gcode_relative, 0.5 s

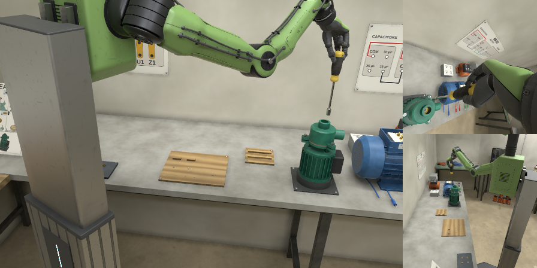R 679 -433 460, -6 -34 -94, 98 -18 0, 24, tips 15 28 124, 24 66 125, 6 68 125, -10 43 55. Base. Camera -530 -760 767, 72 52 -46, 60 -80 2

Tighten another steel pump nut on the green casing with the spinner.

G91 G1 X-60.3 Y36.6 Z3.5 A0.2 B0.0 C-2.2 S9.0
